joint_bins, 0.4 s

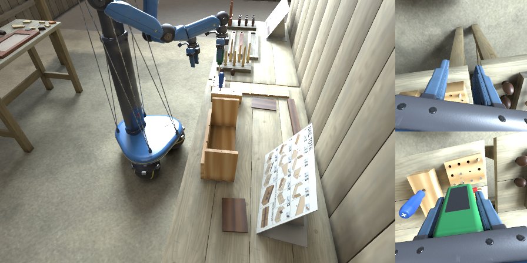R joints -44 50 55 0 -105 25, 521 215 237, 0 0 -100, -34 94 0, 46. L joints 5 -20 130 0 -103 -5, 327 238 120, 12 1 -99, 1 100 1, 40. Torso joints 717. Base. Camera 1114 -1119 993, -35 63 -69, 87 49 -1

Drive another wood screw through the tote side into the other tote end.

127 125 110 126 149 128 99 128 128 128 128 128 128 108 128 128 128 128
